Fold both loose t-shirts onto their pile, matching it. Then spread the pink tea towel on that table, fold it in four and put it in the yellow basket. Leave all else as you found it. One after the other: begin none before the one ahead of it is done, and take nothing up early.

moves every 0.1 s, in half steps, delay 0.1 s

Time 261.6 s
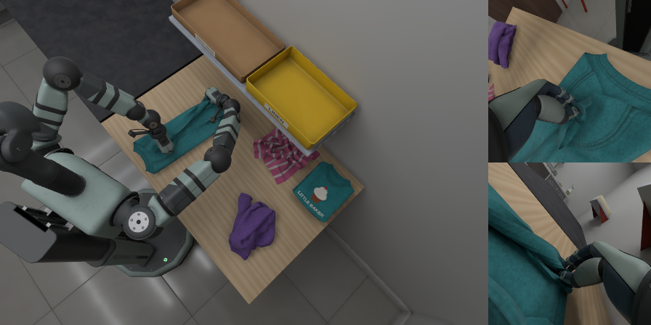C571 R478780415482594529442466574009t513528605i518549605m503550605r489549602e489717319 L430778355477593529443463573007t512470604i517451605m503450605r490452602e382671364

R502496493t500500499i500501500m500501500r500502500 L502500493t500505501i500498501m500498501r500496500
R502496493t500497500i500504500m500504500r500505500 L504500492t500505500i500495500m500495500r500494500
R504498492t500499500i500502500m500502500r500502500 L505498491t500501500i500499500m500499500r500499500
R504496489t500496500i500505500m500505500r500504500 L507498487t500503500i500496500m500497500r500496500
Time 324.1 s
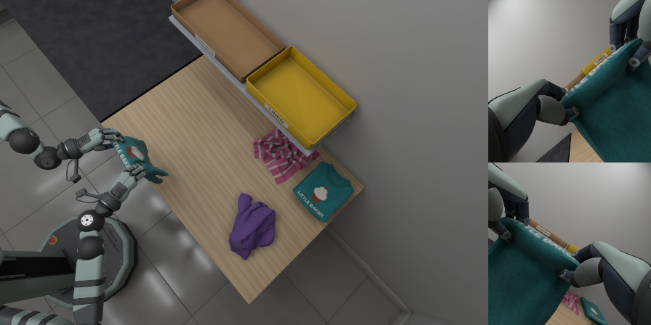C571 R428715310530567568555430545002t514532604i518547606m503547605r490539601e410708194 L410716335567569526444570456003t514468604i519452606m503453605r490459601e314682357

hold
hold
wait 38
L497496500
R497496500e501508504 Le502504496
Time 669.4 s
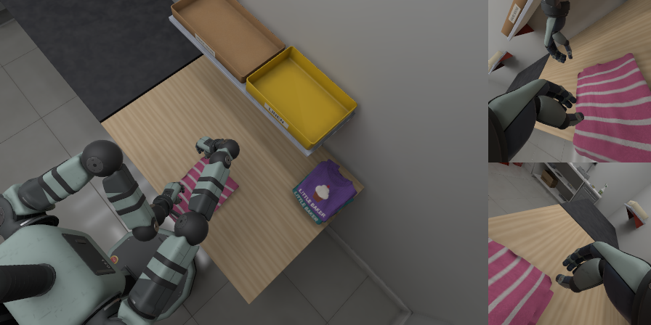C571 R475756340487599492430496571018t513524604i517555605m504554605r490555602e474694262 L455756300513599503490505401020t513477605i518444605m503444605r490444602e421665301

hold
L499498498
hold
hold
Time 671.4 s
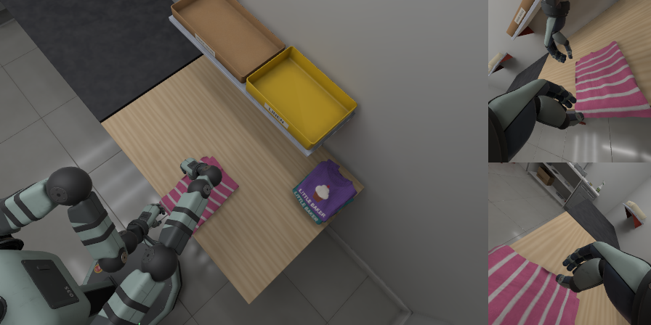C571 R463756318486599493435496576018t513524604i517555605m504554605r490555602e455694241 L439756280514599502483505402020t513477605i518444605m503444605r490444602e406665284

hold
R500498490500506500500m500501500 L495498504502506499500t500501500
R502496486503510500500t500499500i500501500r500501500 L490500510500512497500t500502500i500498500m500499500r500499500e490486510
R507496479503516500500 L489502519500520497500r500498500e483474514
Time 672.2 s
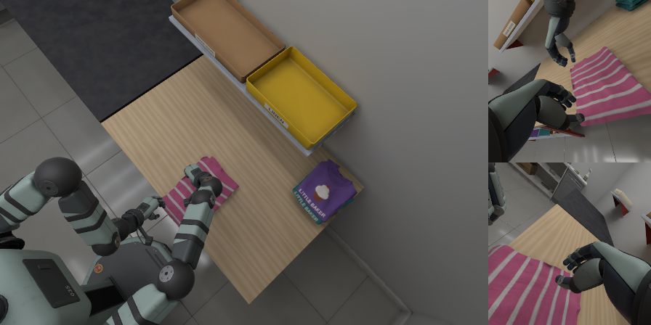C571 R466757311484599500456493589024t513521604i517557605m504558605r490558602e470686227 L436758288518598498455507411025t513480605i518442605m503442605r490441602e400658289

R504502463501528502500t500497500i500502500m500502500r500502500 L484504528501534494500t500501500i500499500m500499500r500499500e463496560
R504502463501528502500r500502500 L486506524501532494500t500503500i500497500m500497500r500497500
R503504462504528502500t500498500i500502500m500502500r500502500 L486508521501532494500t500501500i500499500m500499500r500499500
R502506460504528502500 L487506518501534494500t500503500i500497500m500497500r500497500
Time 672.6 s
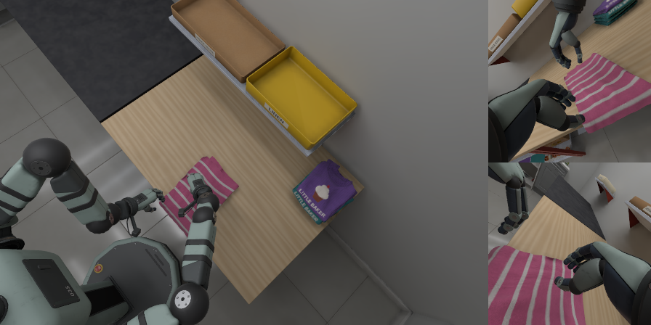C571 R467758303483598505476491597028t513519604i517560605m504560605r490560602e478685214 L434759293521598494435509424030t513482605i518439605m503439605r490439602e392658302

R500506459504528502500t500498500i500502500m500502500r500502500 L487506516501534494500t500501500i500499500m500499500r500499500
R498506458507530502500t500498500i500502500m500502500r500502500e524518443 L487508513504528492500t500504500i500497500m500497500r500497500
R496508457512530503500t500497500i500502500m500502500r500502500 L487508510504522489500t500501500i500499500m500499500r500499500
R497510451515530503500t500497500i500503500m500503500r500503500 L488510507504520489500t500504500i500497500m500497500r500497500
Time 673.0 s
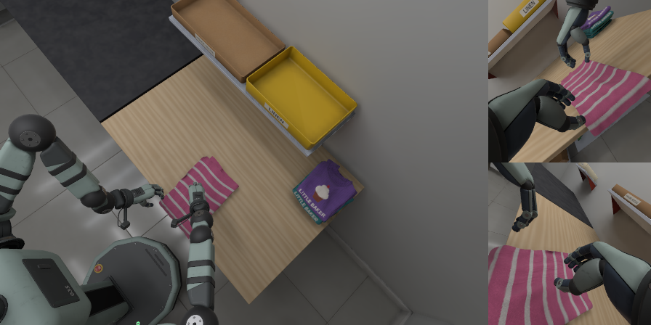C571 R467760296484598514495485599032t512517604i517562605m504562605r489562602e484688201 L432761296525596491423514437035t512484605i518437605m503437606r489437602e377663318

R493510449517530502500r500502500 L489512506504518489500t500501500i500499500m500499500r500499500
R489512447516530500500t500497500i500503500m500503500r500503500 L489512506503518488500t500504500i500497500m500497500r500497500
R486514447514530502500 L489512506503520488500t500501500i500499500m500499500r500499500
R485516446514532502500t500496500i500503500m500503500r500504500 L489512506504520486500t500504500i500497500m500497500r500497500
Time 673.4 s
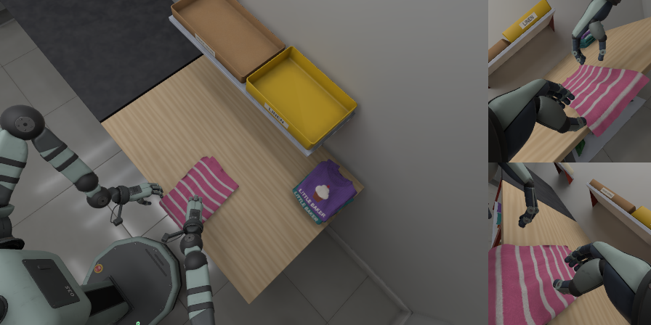C571 R465763284488595530521473594039t512513604i517565605m504566605r489566602e487694186 L429764298532594489416523451040t512487605i518435605m503434606r489434602e362674329

R484518444514530502500t500498500i500502500m500501500r500502500 L492512503504518486500t500501500i500499500m500499500r500499500
R482518445514528502500t500497500i500503500m500503500r500503500 L493512501503518488500t500503500i500497500m500497500r500497500
R483516450512524503500m500501500r500501500 L494510499504516489500t500501500i500499500m500499500r500499500
R486512460510520503500t500497500i500503500m500503500r500502500 L496508498503512490500t500503500i500497500m500497500r500497500
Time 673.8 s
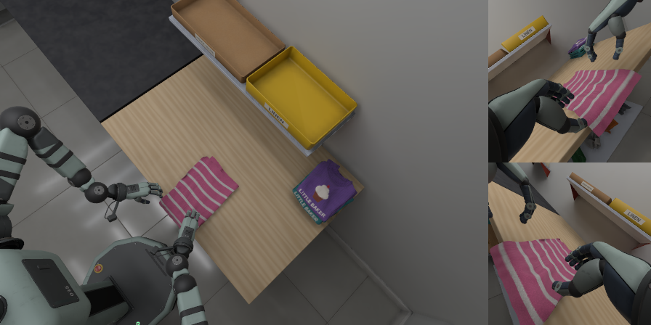C571 R462766273494591541539465585045t512510604i517568605m504568605r489568602e486702175 L428767298539591488413532462045t512489605i518432605m503432606r489432602e354684332

R490510472507514502500 L496506498502508493500
R493506485504508499500i500501500
R498502494502502499500 L499500498
L500500497500502500500
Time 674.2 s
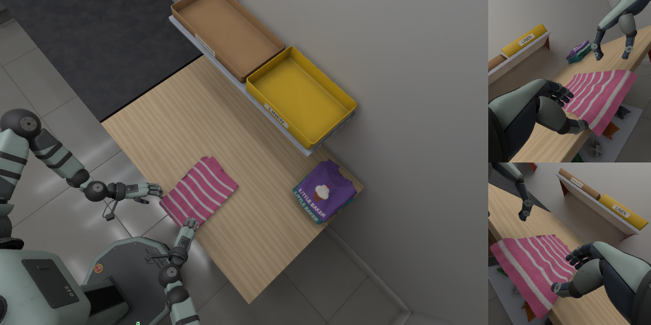C571 R461768270496590544543462582048t512509604i517570605m504570605r489570602e485706172 L428768298541590487413534464048t512491605i518430605m503430606r489430602e352686333

hold
R497498500
R496498498r500501500e498510497 L498498497500500497500
R489500493506502498500e495520494 L497500492502498493500
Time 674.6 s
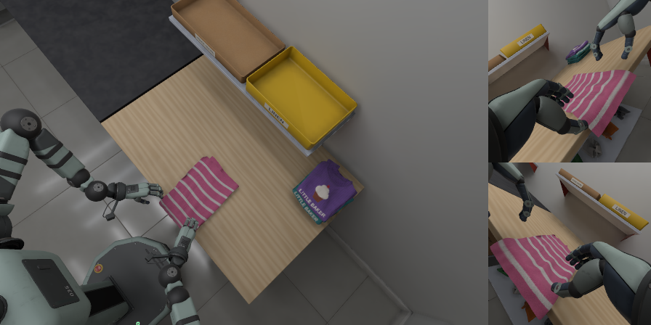C571 R461767270496590543543462582048t512509604i517570605m504570605r489570602e485706171 L428768298541590487413535465048t512491605i518430605m503430606r489430602e352687333

R484504487509504495500i500501500e492530493 L496502488505496491500r500499500
R478508479514506492500 L494506482508492484500
R474512474518508488500t500499500m500501500r500501500 L493512478511490478500t501501500i500499500m500499500r500499500e498614488
R472518471523510487500i500501500 L491518476513488474500e493638475
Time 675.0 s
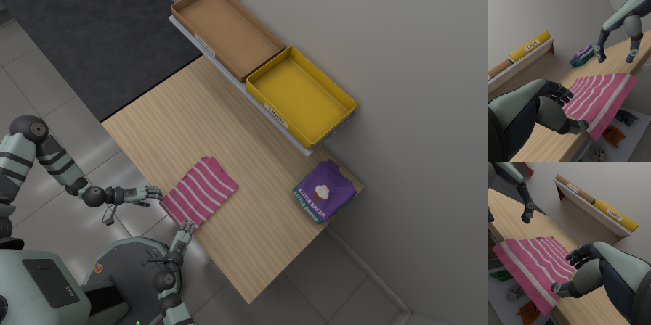C571 R457769267503585552544452576049t512509604i518570605m504570605r489571602e482716170 L428769295551586494419546463049t512491605i518430605m503430606r489429602e352703332

R475524471524512486500m500501500r500501500 L491522479516486472500t500502500i500498500m500498500r500499500e485644461
R481528477526514484500t501499500i500501500m500501500r500501500 L490526485518486471500e469636448
R488530484526512482500e450580504 L493528491519486469500t500501500e450622440
R493532491529508479500e449570497 L493534495518490468500e450598440
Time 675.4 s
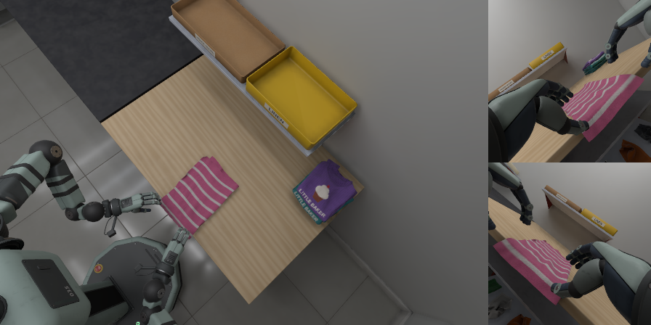C571 R453775262519571568542432560051t513508604i518571605m504571605r489572602e472734170 L427774292570570512437569464052t513493605i518428605m503428606r489428602e345731322

R495536494529504479500e449560494 L492540496516496469500e461574444
R496538495528502480500e448554495 L495542497516498472500e471562447
R498538497525500483500e450548499 L495538497516500475500e479554448
R498532497520500487500e457538501 L496532498512500480500e485542456
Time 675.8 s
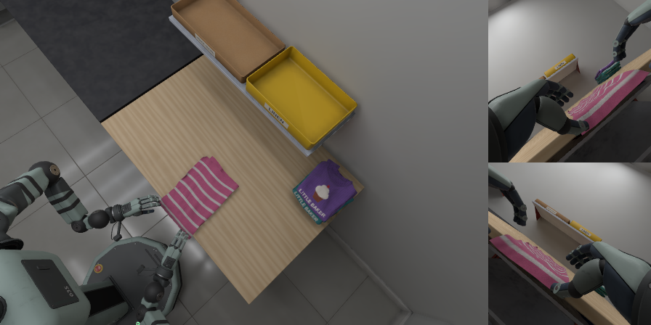C571 R453783262528553580532416544051t513508604i518571605m504571605r489572602e461746169 L426783292582553520453584473052t513493605i518428605m503428606r489428602e338745310

R498522497514500492500e468528502 L498524497507500487500e490530465
R497510500506500495500 L499512498504500492500
hold
hold
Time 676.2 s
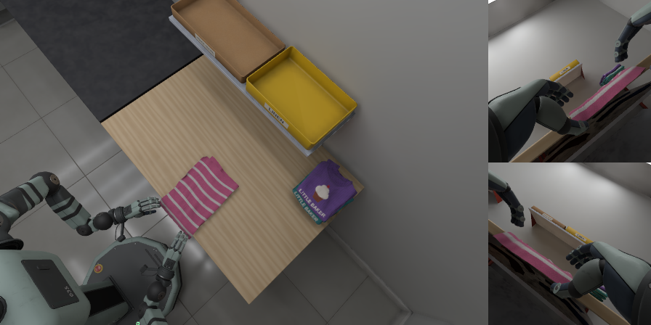C571 R453785262529548582529413541051t513508604i518571605m504571605r489572602e457750170 L426785291585548521457587475052t513493605i518428605m503428606r489428602e337750305

R499500498
hold
hold
L497500500
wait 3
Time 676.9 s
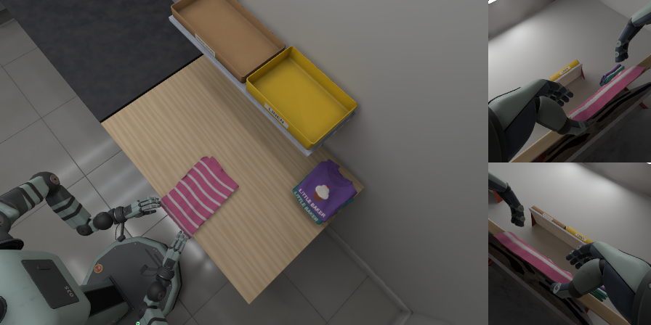C571 R453785262529549582529413541051t513508604i518571605m504571605r489572602e457750170 L426785292585548521457587475052t513493605i518428605m503428606r489428602e336750305

R508506501t500497500i500503500m500503500r500503500e493504495 L504508505t500504500i500497500m500497500r500496500
R518514503t500499500i500501500m500501500r500501500e488506492 L512514511t500502500i500498500m500498500r500498500e499506493
R522512508500502500500t500496500i500504500m500504500r500504500e491506495 L516510513t500503500i500497500m500497500r500497500e498504494
R521504514e496504501 L517504515r500498500e499502498
